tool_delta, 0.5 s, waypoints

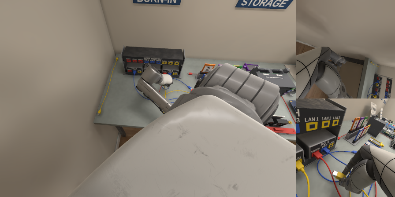R 109 680 533, -5 97 24, 98 -1 21, 1, tips 17 39 134, 18 63 135, 7 48 68, -11 46 60. L -268 700 -127, 40 -15 90, 56 -74 -38, 104, tips 9 10 133, 25 -112 135, 6 -113 135, -11 -113 131. Base. Head -47 59. Camera 751, 0 85 52, 100 0 0

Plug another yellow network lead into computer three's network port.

R526586519490500533499t505537482i507464481m500500500r500499501 L500500500500500500500m500500500 B500500500
